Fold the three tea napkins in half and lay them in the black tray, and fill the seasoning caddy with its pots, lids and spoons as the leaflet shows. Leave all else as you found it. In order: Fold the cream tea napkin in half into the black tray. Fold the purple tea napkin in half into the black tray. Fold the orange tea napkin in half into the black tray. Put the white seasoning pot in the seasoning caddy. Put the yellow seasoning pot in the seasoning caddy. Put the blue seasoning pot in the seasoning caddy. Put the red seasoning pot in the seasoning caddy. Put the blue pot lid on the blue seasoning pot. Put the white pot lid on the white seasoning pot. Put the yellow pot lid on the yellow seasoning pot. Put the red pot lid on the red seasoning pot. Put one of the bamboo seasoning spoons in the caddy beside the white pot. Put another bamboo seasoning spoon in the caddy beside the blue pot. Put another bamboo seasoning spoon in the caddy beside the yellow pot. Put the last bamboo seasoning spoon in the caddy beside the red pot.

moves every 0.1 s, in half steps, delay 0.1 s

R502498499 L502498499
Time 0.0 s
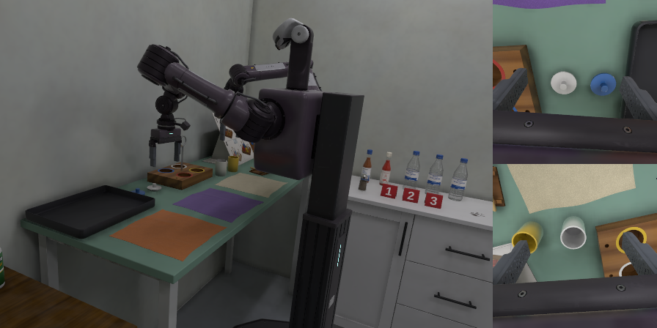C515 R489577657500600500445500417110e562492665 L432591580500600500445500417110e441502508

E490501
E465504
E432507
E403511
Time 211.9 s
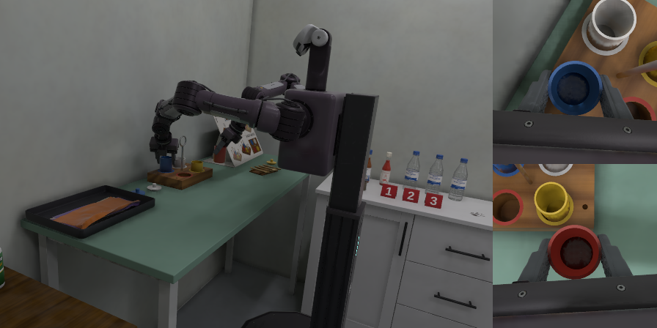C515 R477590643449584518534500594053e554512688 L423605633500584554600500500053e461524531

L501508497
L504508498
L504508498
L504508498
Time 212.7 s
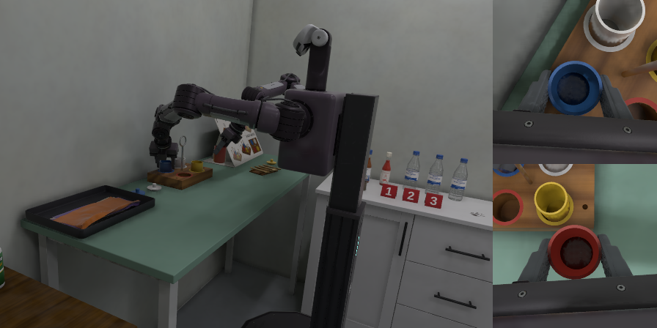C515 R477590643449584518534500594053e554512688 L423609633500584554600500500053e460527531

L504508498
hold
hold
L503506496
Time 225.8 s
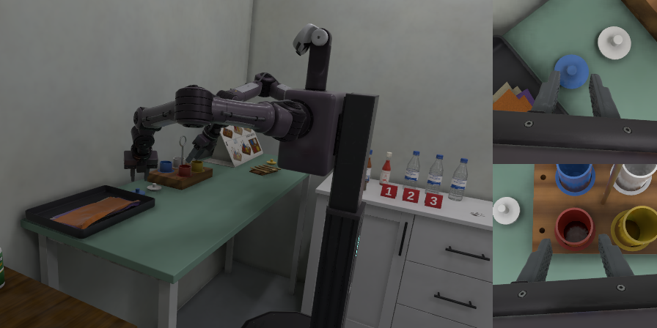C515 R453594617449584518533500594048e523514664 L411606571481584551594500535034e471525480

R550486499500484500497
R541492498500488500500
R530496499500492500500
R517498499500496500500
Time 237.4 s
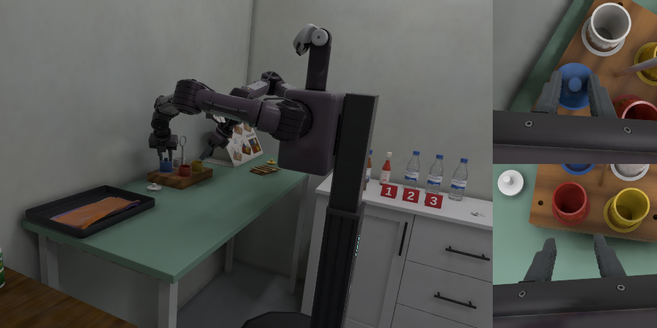C515 R464592617447584512522500598044e530512672 L422600632501584554600500499030e461523530

hold
hold
L502484495
L503470488500500500503
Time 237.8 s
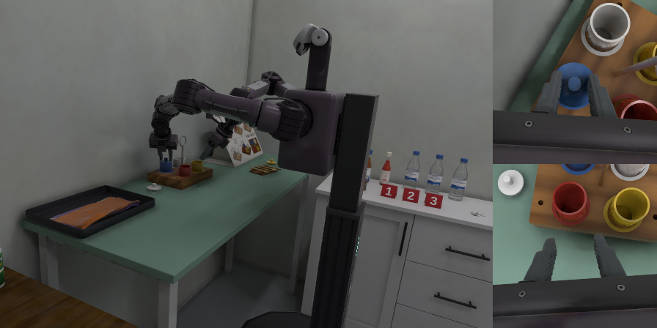C515 R464591617447584512522500598044e530512672 L423600632501584554600500499030e461523529

L504462476500496500500
L505464463500494500500
L501472451500490500500
L501484440498486501500
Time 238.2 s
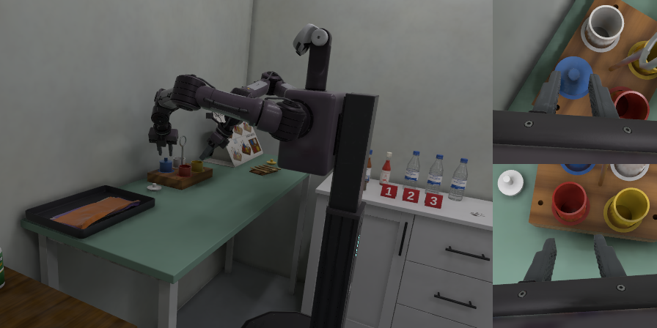C515 R464591617447584512522500598044e530512672 L423593627499584555600500502033e461519523

L505492431500484500500
L507492424500484500500
L507492420500484500500
L509494416500484500500
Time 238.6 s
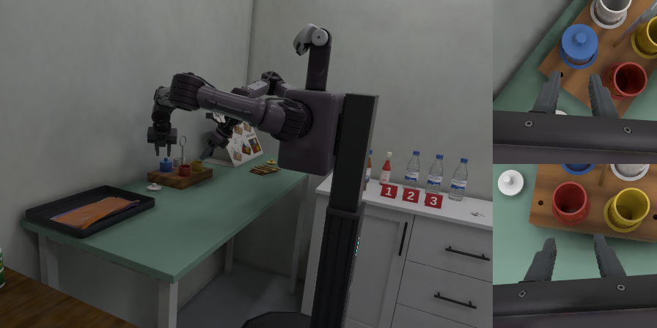C515 R464592617447584512522500598044e531512672 L423591612493584554599500513033e462518508

L510496413500484500500
L509496416500484500500
L511498420499484498500
L513498423497482499500e529506440
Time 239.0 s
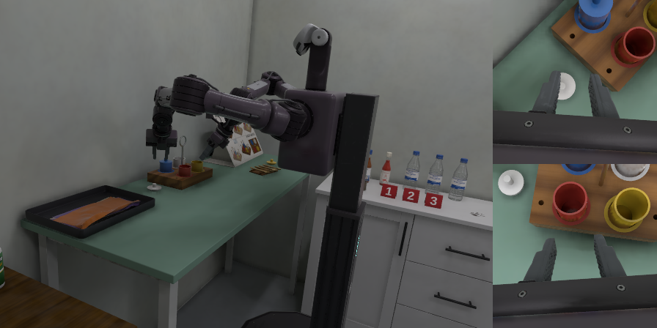C515 R464591617447584512522500598044e531512672 L424590594486584553597500526033e467520490

L514498425498480501500e533506443
L515498427500478500500e536512444
L516500426500478500500e540514444
L517500428500478500500
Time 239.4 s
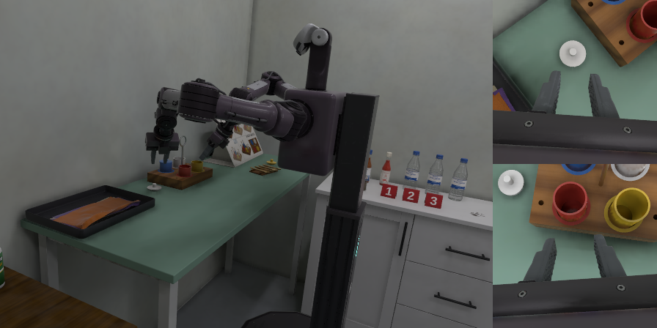C515 R464591617447584512522500598044e530512672 L427590577478584550592500540033e475522475

L517498428500478500500
L519498427497478499500
L522498428497476499500
L522498430500478500500
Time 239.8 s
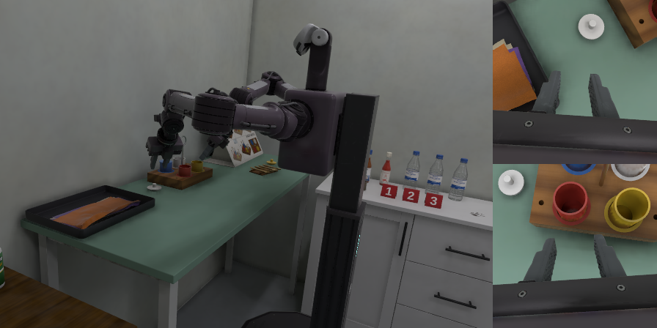C515 R464591617447584512522500598044e531512672 L430590560470584545584500555033e486527463

L521498435500480500500
L518498443500482500500
L514498458500486500500
L511500473498492501500
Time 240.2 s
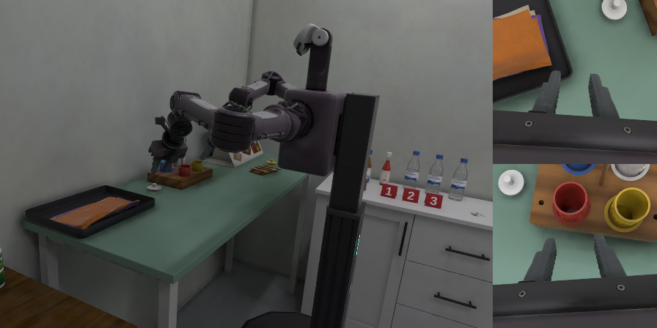C515 R464591617447584512522500598044e531512672 L434590546463584540574500567033e498534454

L507500488498496501500
hold
L503498501
hold
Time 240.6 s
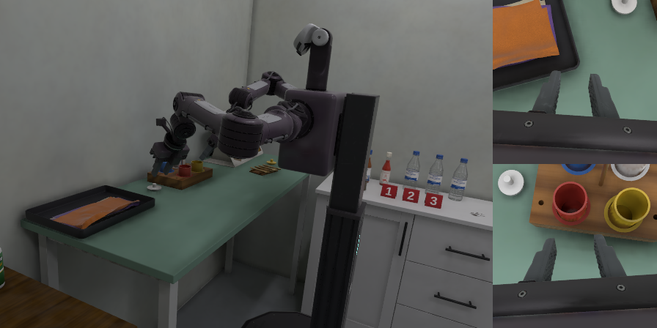C515 R464592617447584512522500598044e531512672 L435590542461584538571500571033e501536452

R502498499
R490498489500496500500
R478498477500494500497
R464500466500492500500
R452500458498492501500
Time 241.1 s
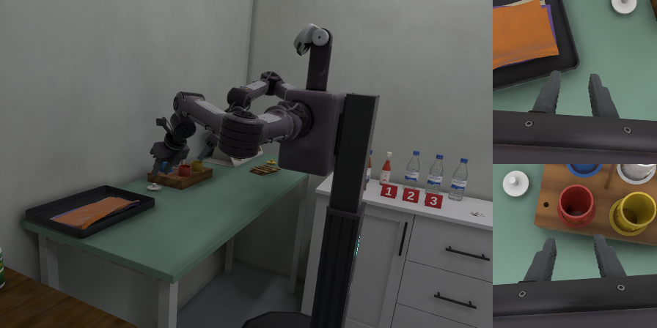C515 R461591614447584511520500598044e529512670 L435590542461584538571501571033e501536452

R447500458498490501500
R450500459500488500496
R452500463500490500500
R451500466498490501500
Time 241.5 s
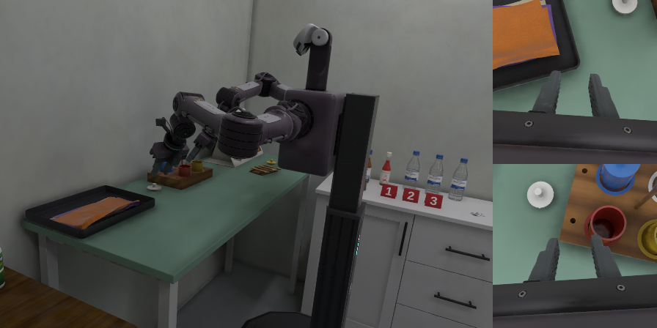C515 R449592605446584507512500599037e522514662 L435590542461584538571500571033e501536452

R453500471498490501500
R453502475499490503497
R455510479501492502500
R456518481500494500500
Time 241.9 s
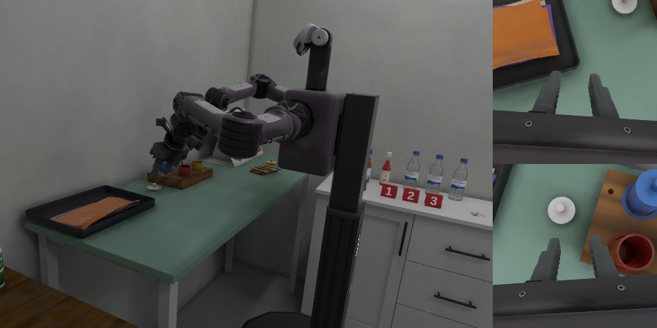C515 R438593598446584502505501600034e517516656 L435590542461584538571500571033e501535452

R455530484500494500500
R455538488
R461542492499496503500
R469540495e484524470
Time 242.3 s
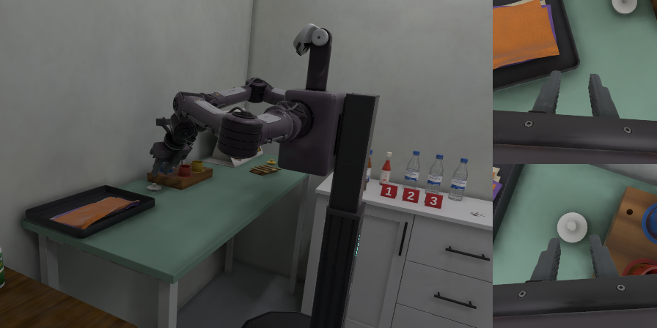C515 R427599594446584501501500600034e513521648 L435590542461584538571500571033e501535452

R477530498500498500500
R486518498500498500500
R496510500
hold
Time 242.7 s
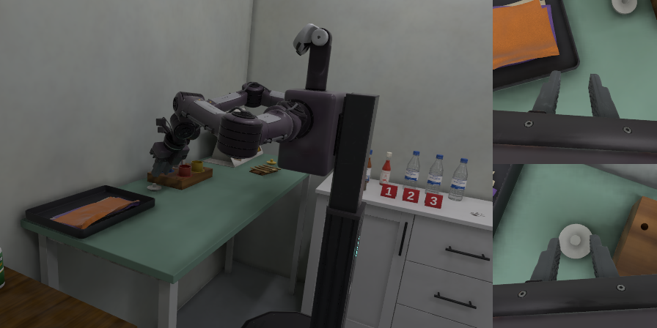C515 R421606593446584499499500600034e510525643 L435590542461584538571500570033e501535452

hold
hold
R501504502
R498510501
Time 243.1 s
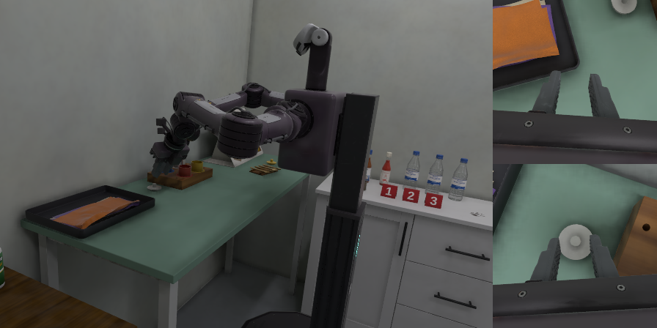C515 R421607593446584499499500600034e510525643 L435590542461584538571500570033e501535452

R496518500
R495524503
R496526502
R496524502
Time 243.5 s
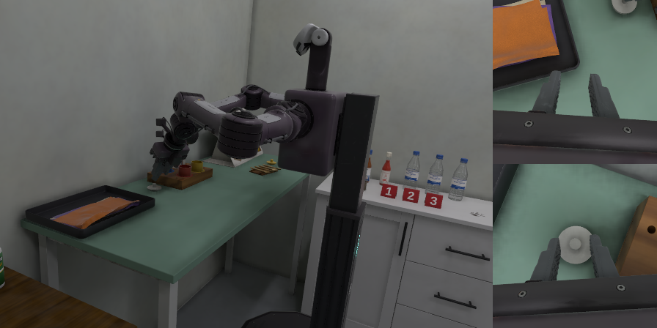C515 R420611593446584499499500600034e510528642 L435590542461584538571500571033e501535452

R496522502
R498520501
R498514501
R500510500
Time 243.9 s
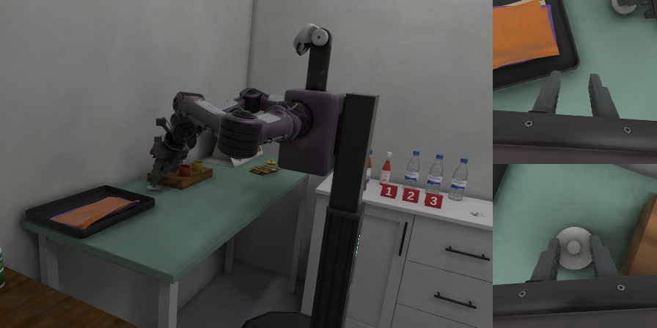C515 R418616594446584499499500600034e509531640 L435590542461584538571500570033e501535452

hold
hold
hold
R503498501501500502466
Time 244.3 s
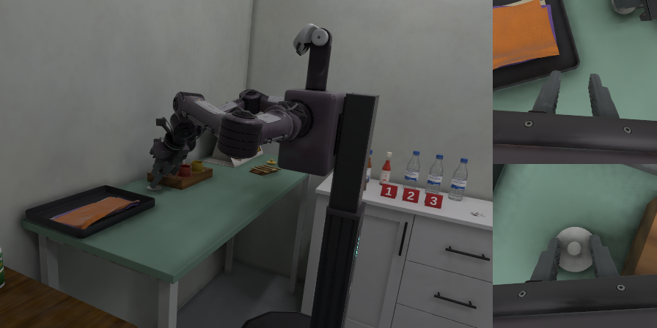C515 R418618593446584499499500600034e509532640 L435590542461584538571500570033e501535452

hold
hold
hold
hold
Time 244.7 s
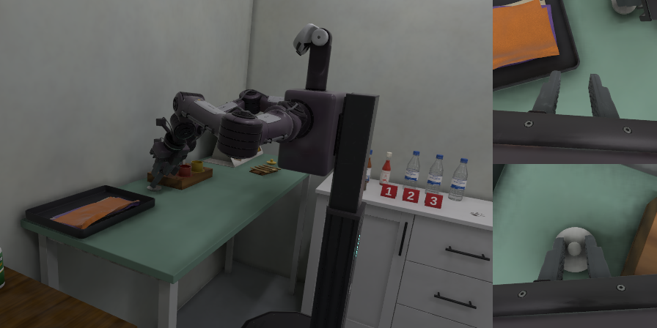C515 R418618593445584500499500600016e509532640 L435590542461584538571500570033e501535452

R504498503
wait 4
R503492501
R503484501
R504476498
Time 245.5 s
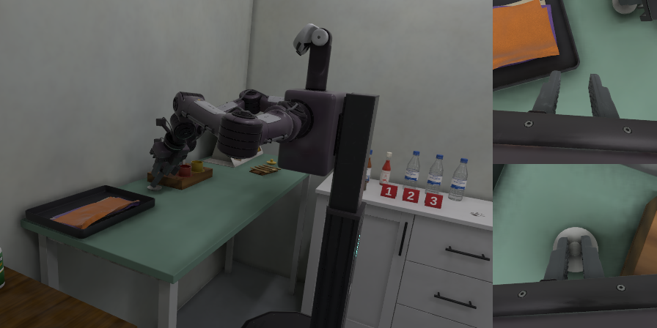C515 R418618594445584500499500600014e509532640 L435590542461584538571500570033e501535452

R505472497
R508466498
R510460498
R519456498497500499500
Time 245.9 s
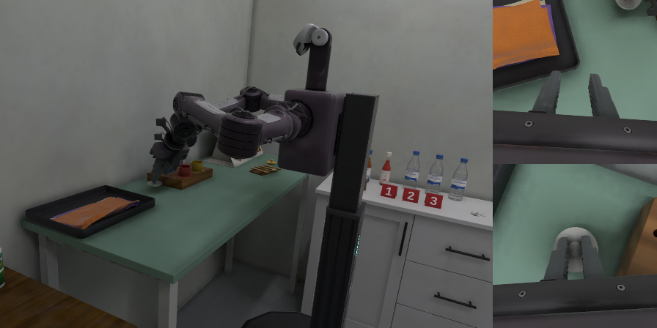C515 R418612593445584500499500600014e509529641 L435590542461584538571500570033e501535452

R529454502
R540450506500500500500
R550450512
R554456517
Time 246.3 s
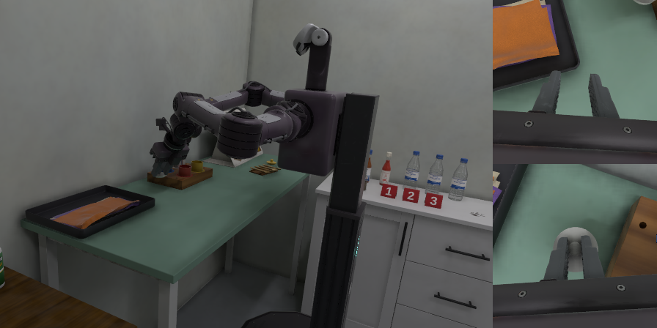C515 R424602593445584499499501600014e512523646 L435590542461584538571500570033e501535452

R553464519
R549474524500498500500
R546484527500494500500
R547488533500494500500e530486546
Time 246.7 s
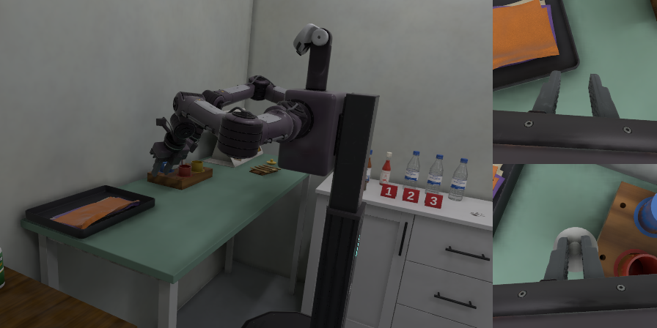C515 R434595596445584499499500600014e517517655 L435590542461584538571500570033e501535452

R550490541500492500500e536486549
R550490545499492498500
R549492548499492498500
R548494551500492500500
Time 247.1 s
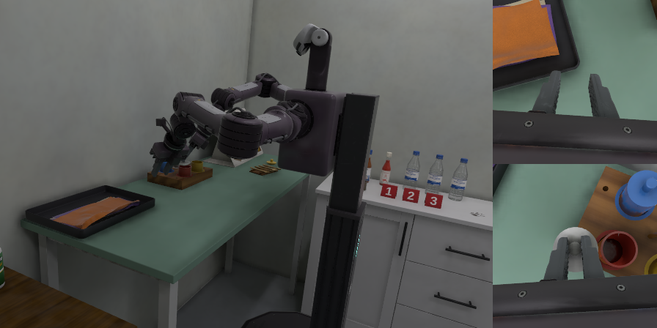C515 R445592606446584495493500600014e525514667 L435590542461584538571500570033e501536452

R544496552500492500500
R540498552500490500500
R536500554500488500500
R532500560500488500500
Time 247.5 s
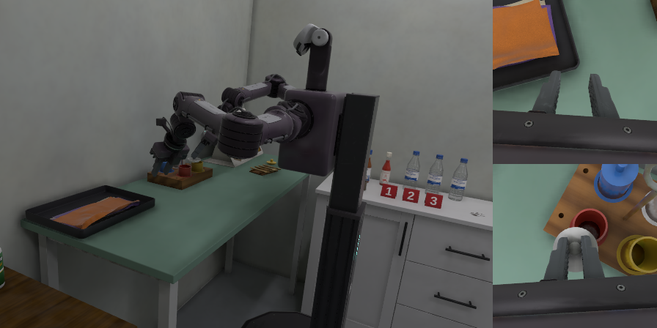C515 R454591617446584492486501599014e537515679 L435590542461584538571500570033e501536452

R528498564500486500500e563506541
R524498566500486500500e563506535
R520500566500486500500e557508528
R514500564500486500500
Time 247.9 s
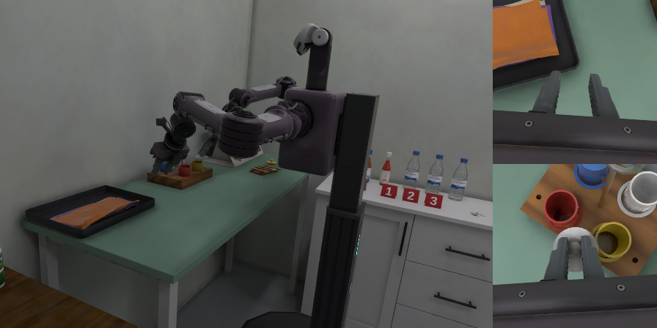C515 R460591630447584486476500597014e551517688 L435590542461584538571500570033e501535452

R507498558500486500500
R500498553500486500500
R495498546500484500500
R487500543500482500500
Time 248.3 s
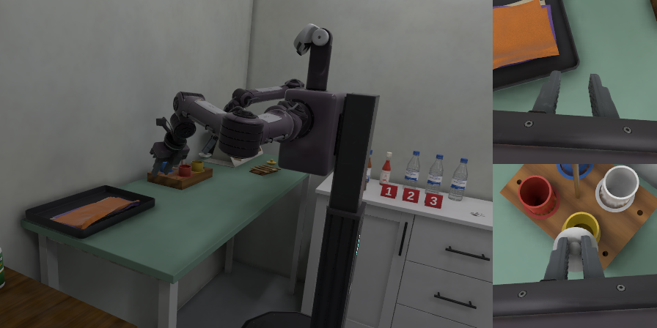C515 R461592643449584481465501594014e561519692 L435590542461584538571500571033e501536452

R481502544501482502500
R477502541501482502500
R476500538500484500500
R472500535500486500500
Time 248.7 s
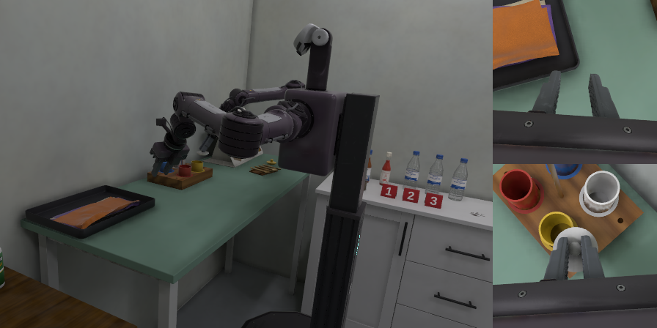C515 R457592653452584474452500588014e562520693 L435590542461584538571500570033e501536452

R472502531500488500500
R474502525500490500500
R475500523501490502500
R478500519501492502500
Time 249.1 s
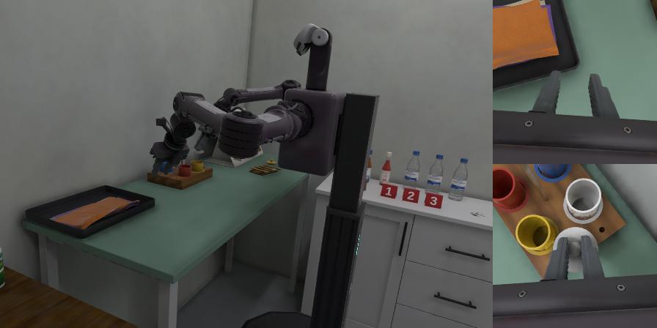C515 R450593660455584469444501583014e556520691 L435590542461584538571501570033e501536452

R483500515500494500500
R489500510500494500500
R496500506
hold
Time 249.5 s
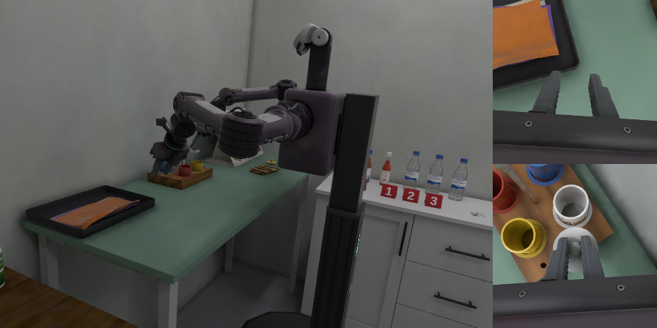C515 R446593663457584467439500580014e552520689 L435590542461584538571501570033e501536452

R503498501
hold
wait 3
R502500499
hold
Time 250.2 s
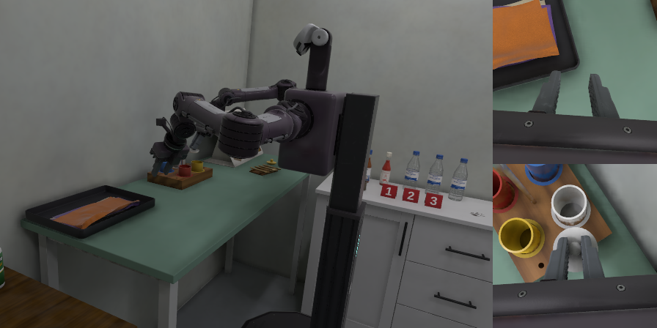C515 R446593663457584467439500579014e551520689 L435590542461584538571500571033e501536452

hold
hold
R498498496
R494498492500498500500
R487498486
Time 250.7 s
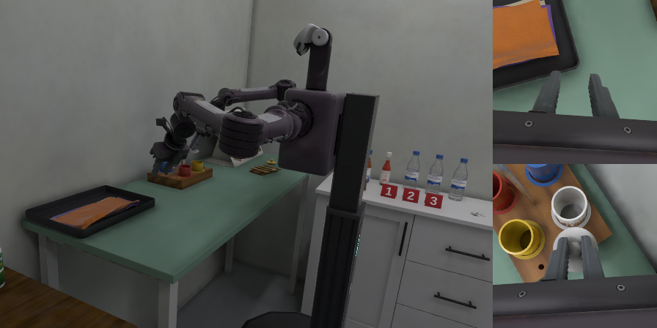C515 R445593663457584466439500579014e551520689 L435590542461584538571501570033e501536452

R483498483500498500500
R482498480
R479500479500498500500
R478500477500496500500
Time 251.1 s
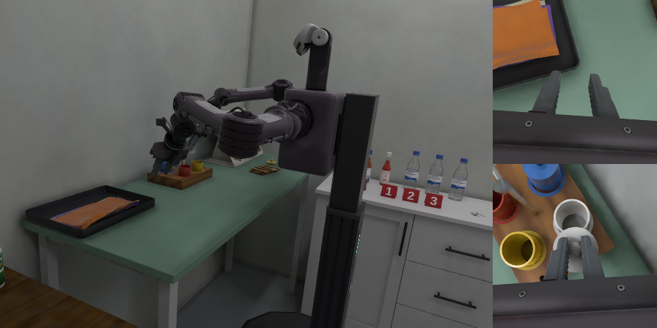C515 R441594659458584466438500578014e546520686 L435590542461584538571500570033e501536452

R478500477501496502500
R480502481501496502500
R483502483
R486504484500498500500
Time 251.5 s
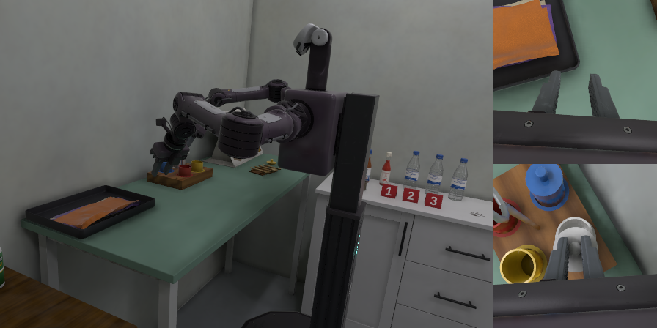C515 R435594654459584465435500576014e541520683 L435590542461584538571500571033e501536452

R489506490
R491510491
R495510494
R498508496
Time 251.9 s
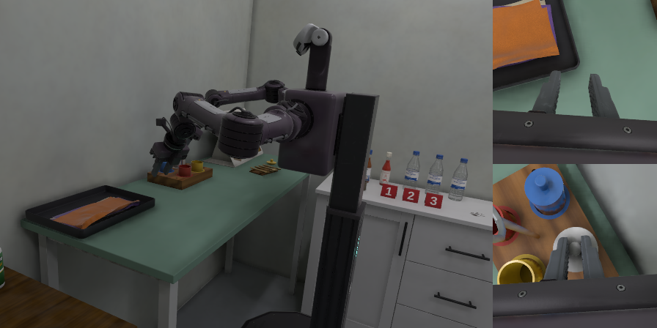C515 R432596651459584465435500576014e537521681 L435590542461584538571500570033e501536452

R502504499
hold
hold
R503498501
hold
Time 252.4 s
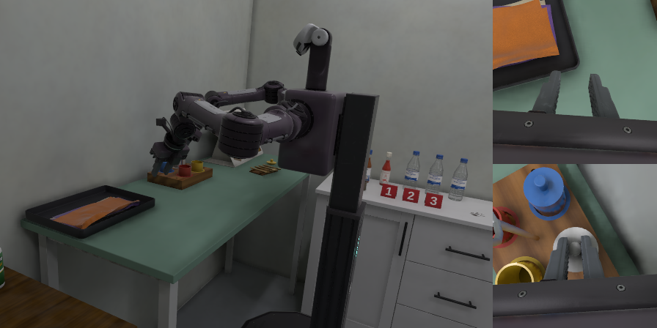C515 R432598651459584465435500576014e536522680 L435590542461584538571500570033e501536452

hold
R503500501
R502502499
R502502499
R503502501
R503504501
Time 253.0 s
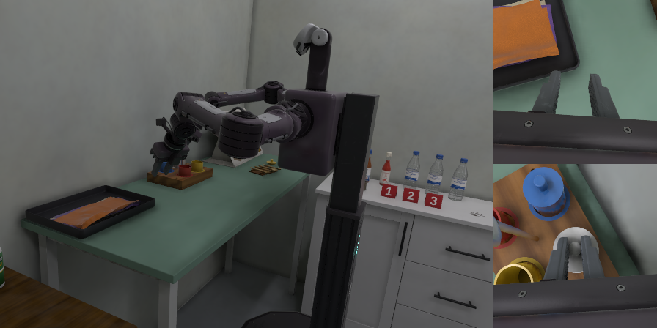C515 R432598651459584465435500576014e536522680 L435590542461584538571500571033e501536452

R503504501
R504502500
R504502500
R503504501
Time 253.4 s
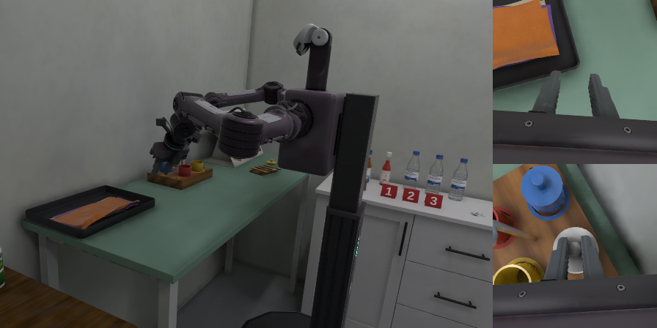C515 R432599651459584465435500576014e536523680 L435590542461584538571500570033e501536452

R503504501
hold
R504502500
R503504501
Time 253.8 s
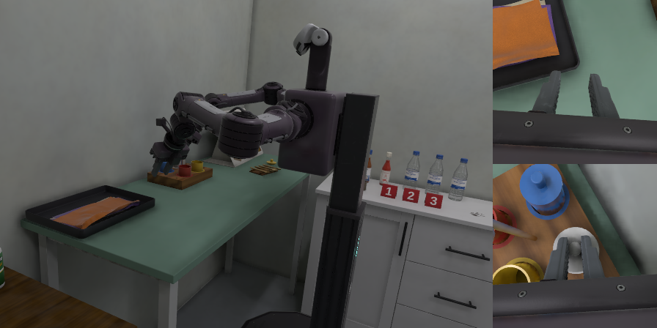C515 R432600651459584465435500576014e535523680 L435590542461584538571500570033e501536452

R504506500
hold
hold
hold
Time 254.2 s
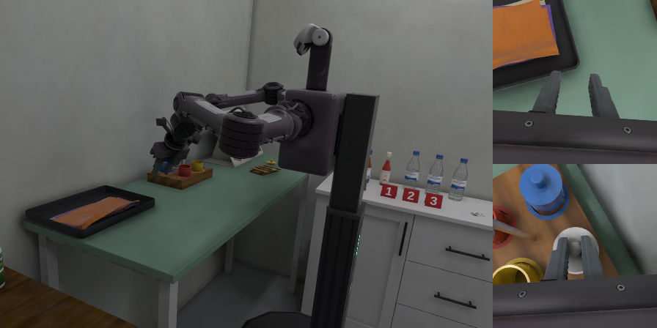C515 R432600651458584465435499576014e536524680 L435590542461584538571500570033e501536452

R503498501500500500500
hold
hold
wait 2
R503500501500500500515
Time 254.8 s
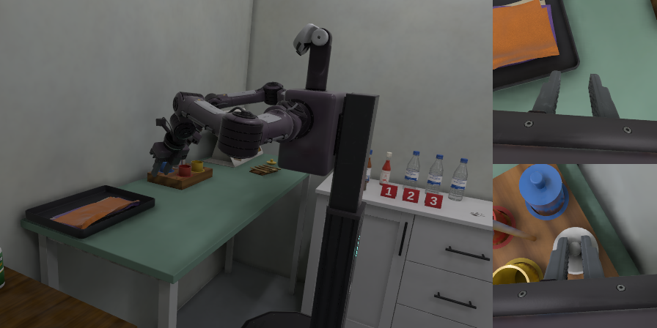C515 R431600651458584465435499576014e536523680 L435590542461584538571500570033e501536452

hold
hold
hold
hold
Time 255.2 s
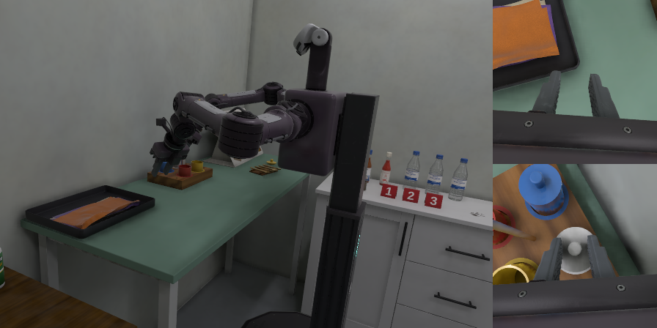C515 R431601651458584465435499576029e536524680 L435590542461584538571500571033e501536452

hold
R508482503497500499500 L504498505
R512468507497500499504 L508496512
R521460517500504500500 L514496525
R532460522500508500500 L519496535501502497500
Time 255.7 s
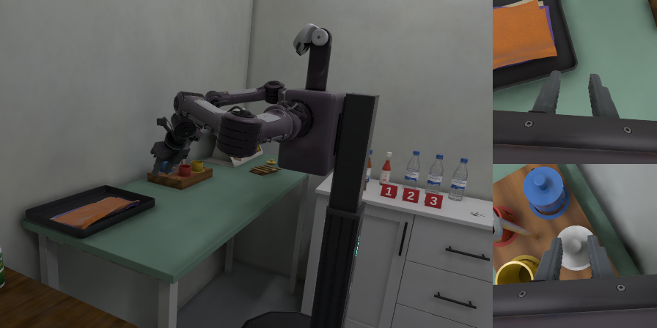C515 R433596652459584464435500576030e537522681 L436589544461584538571500571033e500535453

R550468527500516500500 L525494550501504497500
R565480531500524500500 L531494561500506500500
R575488529499526498500 L534496568499506503500
R579490523499526498500 L535496570500506500500
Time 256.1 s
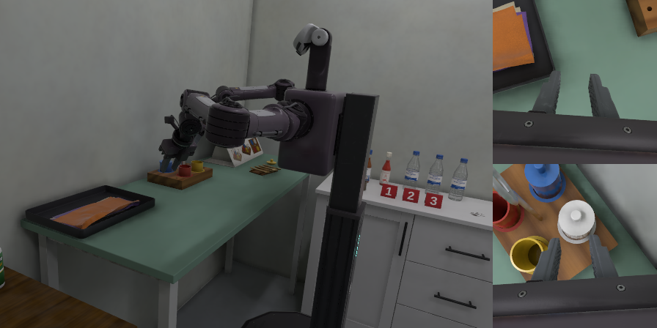C515 R444590658454584471447500585033e549520688 L441589555463584540573500568033e493531457

R574494512499526498500 L530498565500506500500
R564496501500528500500 L529498562500506500500e451468547
R560498492500530500500 L526498556500506500500e458466546
R558498488500530500500 L526498552
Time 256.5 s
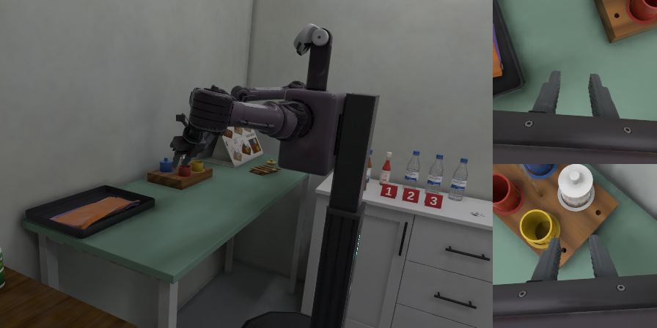C515 R459589660449584481466501594033e565521694 L448589570465584541576500565033e482525466

R559498486500530500500 L525498550500504500500
R559498484500530500500 L525498550
R560500481499530498500e522492501 L522500547502504499500
R561500478499530498500e515492500 L521498545502506499500
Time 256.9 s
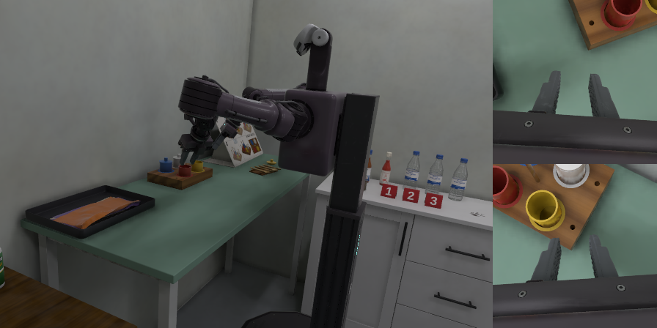C515 R472589657446584493489501599033e575522696 L453589581466584542578500563033e474519477

R553498477502528499500 L518498538501504502500
R547498478502524499500 L517498532501502502500
R535498481500518500500 L513498523500502500500
R525498486500512500500 L509498514
